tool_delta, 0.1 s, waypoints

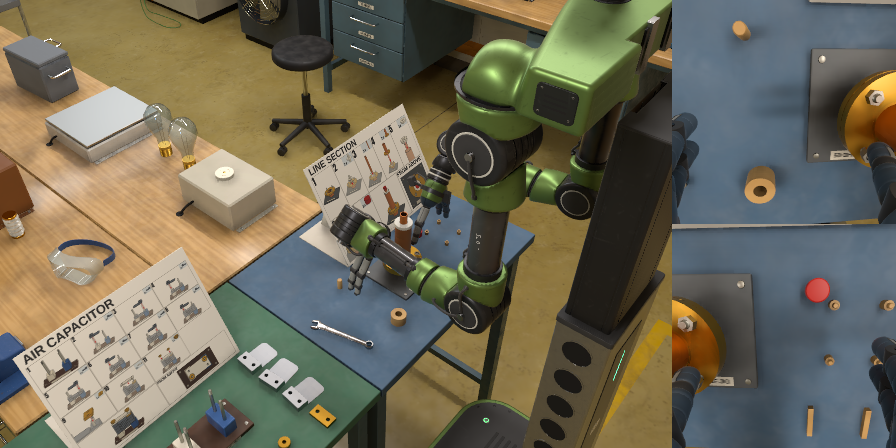R 210 1227 1375, -6 100 -1, 60 5 80, 126, tips 0 -75 145, 12 74 146, -12 74 147. L 56 1226 1204, 3 100 8, 74 -8 67, 126, tips 0 75 146, 12 -74 147, -12 -74 146. Base. Camera 2200, -2 66 75, 100 4 0

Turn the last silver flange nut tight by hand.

R496477501505522445498t500499500i500500500m500500500 L496522503497521555500t500500499i500501500m500500500 B499500500
